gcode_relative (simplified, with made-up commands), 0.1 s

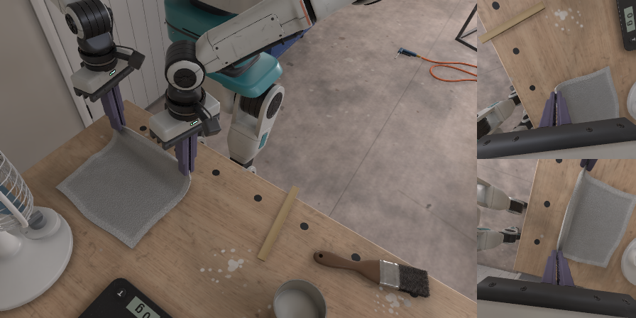R 447 18 71, 4 0 -100, 99 15 4, 4. L 450 232 71, 6 -4 -100, 98 -20 6, 4. Camera 769 559 665, -53 -33 -78, -57 82 5

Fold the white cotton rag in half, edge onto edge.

T1 G91 G1 X19.5 Y-0.4 Z5.3 A-0.1 B-1.2 C0.0 S0.3
T2 G91 G1 X19.2 Y0.6 Z5.0 A-1.4 B-1.7 C0.0 S0.3
